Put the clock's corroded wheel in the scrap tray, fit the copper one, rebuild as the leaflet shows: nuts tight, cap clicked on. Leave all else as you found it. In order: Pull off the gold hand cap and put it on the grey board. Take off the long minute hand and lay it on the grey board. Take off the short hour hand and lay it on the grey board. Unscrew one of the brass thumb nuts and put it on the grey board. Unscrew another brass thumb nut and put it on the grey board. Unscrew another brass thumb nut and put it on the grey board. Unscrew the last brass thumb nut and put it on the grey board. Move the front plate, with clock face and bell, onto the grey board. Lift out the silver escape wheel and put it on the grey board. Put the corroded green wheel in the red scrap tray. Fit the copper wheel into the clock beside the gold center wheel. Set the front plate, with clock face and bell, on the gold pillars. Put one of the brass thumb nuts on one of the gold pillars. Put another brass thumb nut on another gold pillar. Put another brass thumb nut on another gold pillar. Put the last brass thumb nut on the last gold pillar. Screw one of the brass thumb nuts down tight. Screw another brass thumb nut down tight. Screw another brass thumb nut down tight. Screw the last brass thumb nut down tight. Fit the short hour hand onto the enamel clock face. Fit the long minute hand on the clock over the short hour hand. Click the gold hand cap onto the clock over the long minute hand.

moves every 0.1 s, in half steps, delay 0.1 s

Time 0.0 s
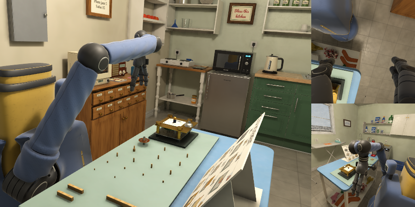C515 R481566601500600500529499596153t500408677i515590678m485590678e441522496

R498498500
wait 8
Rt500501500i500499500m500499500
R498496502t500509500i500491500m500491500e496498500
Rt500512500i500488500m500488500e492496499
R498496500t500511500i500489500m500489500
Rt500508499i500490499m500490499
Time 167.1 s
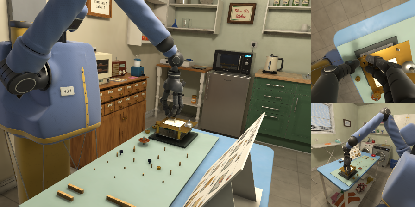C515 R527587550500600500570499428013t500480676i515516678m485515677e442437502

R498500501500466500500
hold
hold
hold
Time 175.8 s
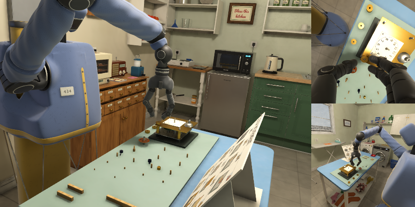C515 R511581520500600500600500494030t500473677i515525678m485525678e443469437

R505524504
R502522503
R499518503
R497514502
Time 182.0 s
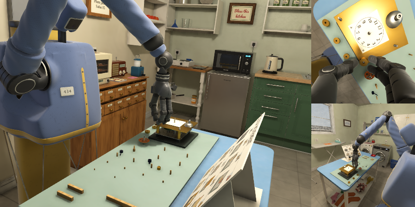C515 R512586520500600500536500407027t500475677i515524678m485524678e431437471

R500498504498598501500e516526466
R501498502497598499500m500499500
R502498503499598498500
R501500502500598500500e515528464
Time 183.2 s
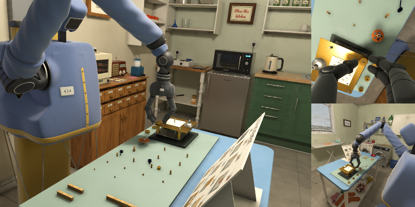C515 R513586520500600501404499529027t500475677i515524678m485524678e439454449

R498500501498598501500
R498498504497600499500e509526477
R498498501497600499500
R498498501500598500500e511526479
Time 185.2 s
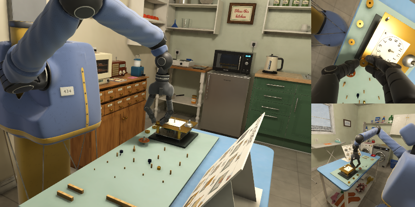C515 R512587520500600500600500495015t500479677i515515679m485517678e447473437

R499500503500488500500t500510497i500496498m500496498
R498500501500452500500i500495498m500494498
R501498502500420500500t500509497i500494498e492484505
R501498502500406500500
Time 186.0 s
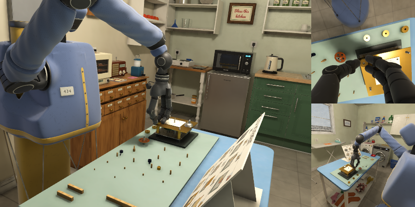C515 R512587519501600500562499578012t500481677i515514678m485516678e444467439

R502500503500404500500e492478517
R502500503500404500500
R503500505500404500500e492480517
R502500503500404500500
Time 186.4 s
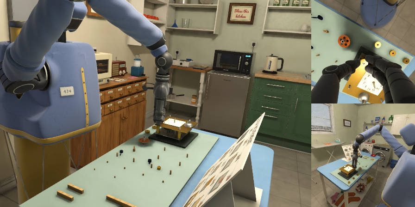C515 R512587519500600500486500599012t500481677i515515678m485516678e441461444

R502500506501402502500e492478517
R502500506503400501500
R502500506502400499500e492476521
R499500506500400500500
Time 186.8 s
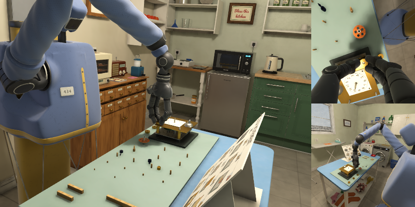C515 R513587519500600501423499564012t500481677i515515678m485516678e439455448

R500500507500400500500e494476528
R500500507502400499500
R497500507502400499500e491476527
R497500507501398502500
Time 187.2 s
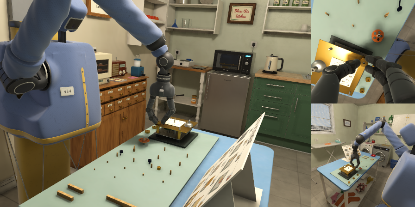C515 R513587520500600500400500494012t500481677i515515678m485516678e437449454

R497500507501398502500e492476533
R497500507500400500500
R496500505502402499500
R496500505501400502500e491478531
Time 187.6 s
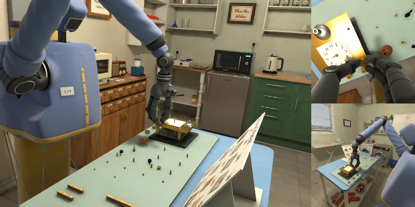C515 R513587520500600500424499434012t500482677i515515678m485516678e435445460

R496502505501398502500
R496502505500400500500e490476537
R495502503502400499500
R495500503501400502500e491480534
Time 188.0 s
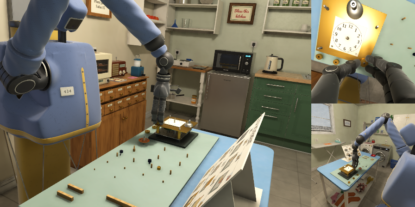C515 R513587520500600499490499400012t500482677i515515678m485516678e433440468

R497502502501400502500
R497502502500400500500t500505498i500496499m500496499e491480539
R496502500502400499500t500502500i500499500m500499500
R497502502501406502500t500499500i500501500m500501500e492484536
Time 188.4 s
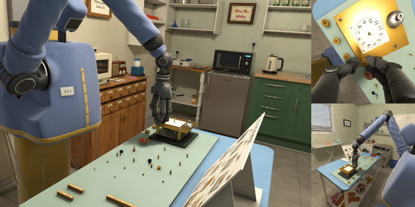C515 R512587520501600499568499427012t500482677i515516678m485517678e429434478

R498500501501442502500t500498500i500502500m500502500
R499498503500490500500t500496500i500503500m500503500
R499496503500542500500t500496500i500505500m500505500
R499494503500580500500t500495500i500508500m500507500
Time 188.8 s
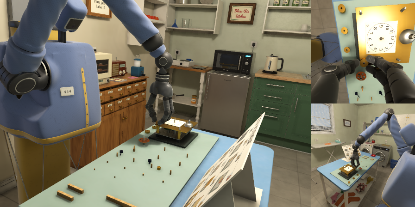C515 R512587520500600499581499441018t500479677i515518678m485519678e428432481

R501494502498596501500i500505500m500505500e513518464
R500498504498598501500m500502500
R502498506497598499500
R502498503499600498500e515524464
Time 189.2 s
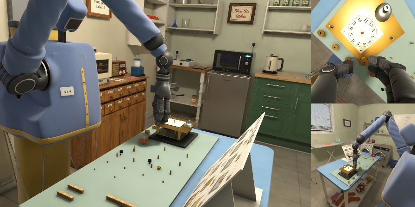C515 R512586520499600500514500401027t500475677i515524678m485524678e431437471

R501498502499600498500
R499498503498598501500
R501498502498600501500e516528466
R503498501500598500500
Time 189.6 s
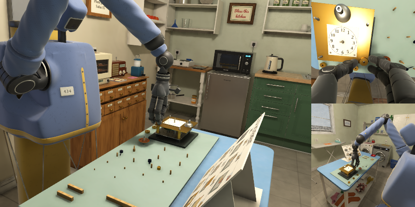C515 R513586520499600500450500413027t500475677i515524678m485524678e433441465

R501498502499598498500
R499500503498598501500e517526470
R499498503498600501500
R501498502498600501500
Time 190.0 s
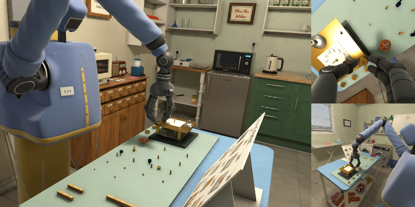C515 R513586520499600501405500470027t500474677i515524678m485524678e436447457

R500500500497598499500e512530471
R498500501497598499500
R498498501500600500500e509526473
R499498503500600500500
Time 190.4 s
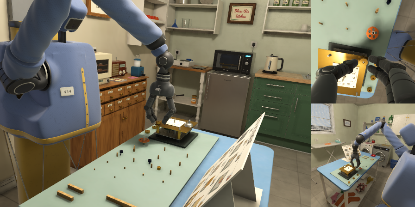C515 R513586520500600501409500542027t500474677i515524678m485524678e438453451

R498498501498600501500
R498498504498598501500e514528477
R498498501500598500500
R497498502499600498500e511526479
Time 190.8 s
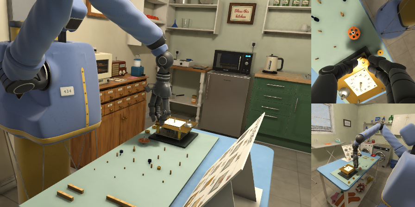C515 R513586520500600501462499592027t500474677i515524678m485524678e440458445

R498500501498600501500
R498498504498598501500e512526485
R499500503498598501500
R499498506499596498500e510524486
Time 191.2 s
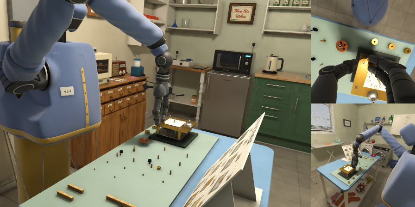C515 R512586519500600500535499594027t500474677i515524678m485524678e442464441

R498500504499594498500
R498500504500594500500e512524485
R499500503500594500500t500506500i500495500m500495500
R500502504498594501500
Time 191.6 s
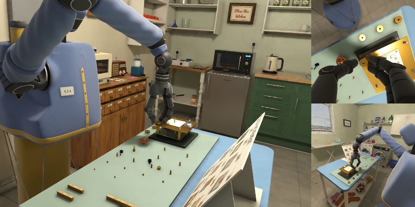C515 R512587520501600500592499540026t500475677i515523678m485523678e445470437

R499504506500592500500t500506500i500495500m500495500e512526490
R498502504500562500500t500506500i500495500m500495500
R499498503500524500500t500501499i500495500m500495500
Ri500498500m500495500
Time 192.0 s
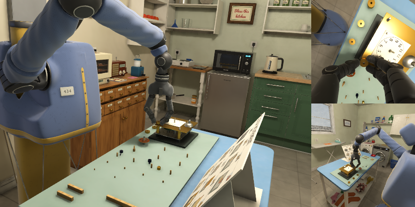C515 R512587520500600500600500495016t500480678i515518678m485518678e447473436

Rt500505498i500498499m500498499
Rt500509497i500497498m500498498
Rt500512497i500495498m500496498
R499498503499486498500m500495498
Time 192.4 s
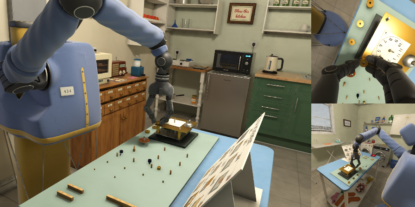C515 R512587520500600500600500495014t500481677i515516678m485517678e447473436

R501498502500448500500
R501498502500418500500e491484508
R501498502500404500500
R501498502500402500500e490480511
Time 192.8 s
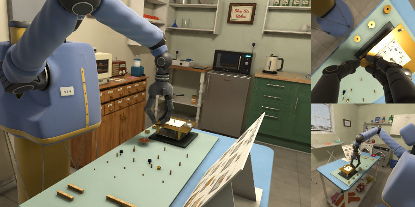C515 R512587520500600500590500544013t500482677i515516678m485517678e445470438

R504498502500402500500
R502498503500404500500e490480511
R502498503502404499500
R502498503502402499500e490478514
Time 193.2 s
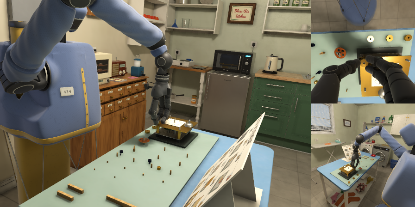C515 R512587519500600500547500589013t500482677i515516678m485517678e444466440

R503500505500400500500
R502498506500402500500e493476519
R502498506500404500500
R502500506500404500500e492478517
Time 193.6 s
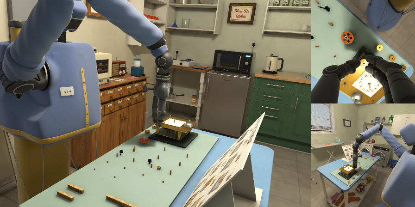C515 R513587519500600500476500597012t500481677i515516678m485516678e441461444

R502500506501402502500
R500498507501402502500e491478520
R500500507503400501500
R497500507502398499500e489474524
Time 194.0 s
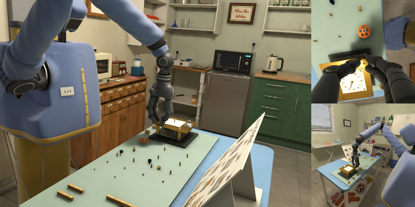C515 R513587519499600500413499549012t500481677i515516678m485516678e439455449

R497500507502398499500
R497498507500398500500e492474529
R497500507501398502500
R497500507501398502500e491476531
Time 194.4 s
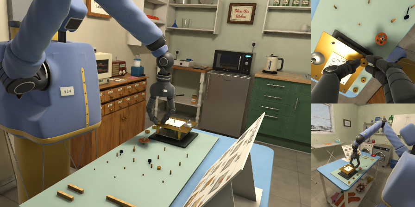C515 R513587520500600500401500485012t500482677i515516678m485516678e437450454

R496500505500400500500
R496500505502398499500e490476532
R495500503501398502500
R495500503501400502500
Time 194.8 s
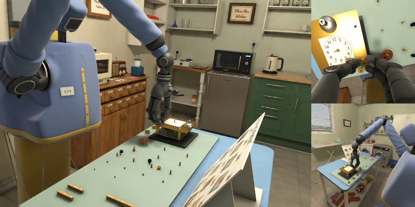C515 R513587520499600500438500422012t500482677i515516678m485517678e435444462

R495500503500398500500e490478532
R495500503502400499500
R497500502501398502500e490478537
R496500500501398502500
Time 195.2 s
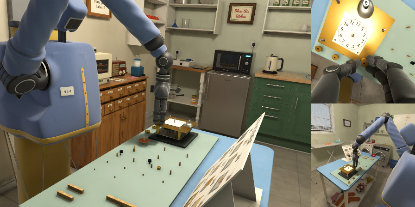C515 R512587521500600499518499402012t500482677i515517678m485517678e432437471

R496500500500400500500t500506498i500496499m500496499e490480537
R497500499502400499500t500502500i500499500m500499500
R497500499500404500500t500499500i500501500m500501500e493484538
R498500501500442500500t500498500i500502500m500502500
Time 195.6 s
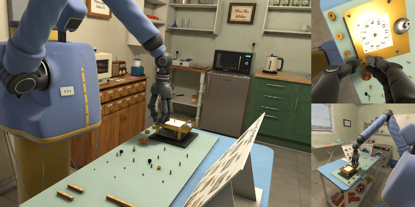C515 R512587520500600499574499433013t500482678i515517678m485517678e430434477

R499498503500490500500t500497500i500504500m500504500
R501494502500540500500t500495500i500505500m500505500
R501492502500578500500t500493499i500506500m500507500e510516470
R500496504500596500500t500496499i500503500m500503500e514520465
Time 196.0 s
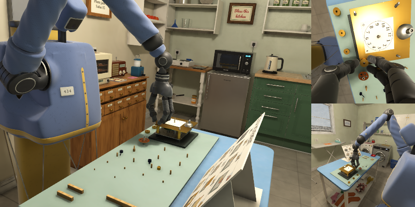C515 R512587520500600499571499429022t500477678i515522678m485522678e429433479

R500498504498600501500
R502498503498598501500
R502498503500600500500e516526462
R501498502499600498500
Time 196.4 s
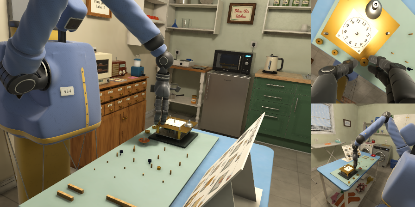C515 R512586520499600500505500400027t500474677i515524678m485524678e431437471

R499498503497600499500
R500498504498600501500
R501498502500598500500e515528467
R503498501500598500500
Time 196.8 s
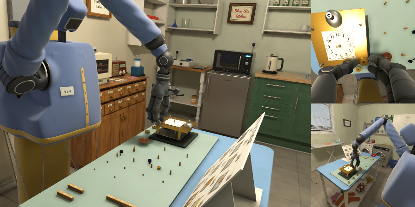C515 R513586520499600500428500431027t500475677i515524678m485524678e434444460

R501498502498598501500
R501498502498598501500e515528472
R498500501497600499500
R498498501497598499500
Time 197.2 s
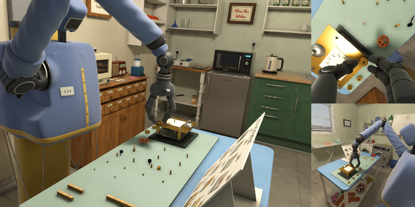C515 R513586520499600501401500488027t500475677i515524678m485524678e436449455

R499498503500598500500e512528471
R500498500500600500500
R498500501498598501500
R497500502498598501500e512528478
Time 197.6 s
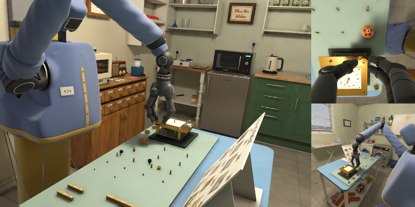C515 R513586520500600501425499566027t500475677i515524678m485524678e439456447

R498498504498598501500
R499496503498598501500e511526479
R498498501499598498500
R498498501499598498500e511526479
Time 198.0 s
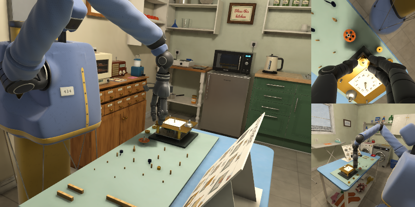C515 R513586519501600501489499599027t500475677i515524678m485524678e441461443

R498500504500600500500
R498498504498598501500e513526487
R498498504498596501500
R499498506500594500500e511524488
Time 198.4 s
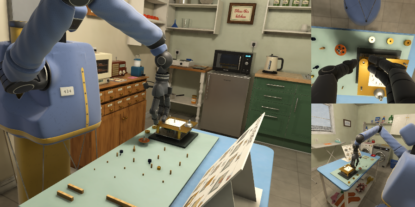C515 R512586520501600500559499581027t500475677i515524678m485524678e443467439

R499500503500594500500
R498502504500596500500t500505500i500495500m500495500e513526487
R498504504498596501500
R500502504498590501500t500505500i500495500m500495500e514524491
